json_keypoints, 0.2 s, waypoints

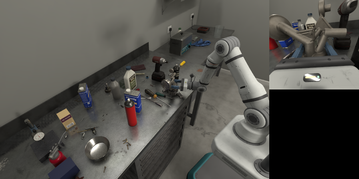R 637 27 96, 82 57 -2, 57 -82 -4, 72. Base. Camera 17 782 853, 65 -41 -64, -60 -79 -10
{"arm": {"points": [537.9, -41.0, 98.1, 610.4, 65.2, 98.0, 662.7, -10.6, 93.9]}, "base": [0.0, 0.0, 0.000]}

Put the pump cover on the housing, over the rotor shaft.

{"arm": {"points": [536.9, -41.1, 92.3, 611.8, 61.5, 92.8, 659.3, -7.1, 88.6]}}
